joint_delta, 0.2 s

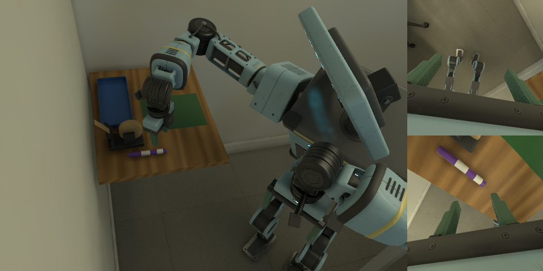R joints 56 100 -20 117 100 -93 -82, 368 -492 120, -7 -3 -100, -96 -26 8, 54. L joints 150 12 -86 94 -63 97 -95, 432 -7 267, 0 0 -100, 0 -100 0, 110. Torso joints 299. Base. Camera 891 35 963, -55 -37 -74, -64 76 10

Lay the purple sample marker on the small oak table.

R492494476497474521404496
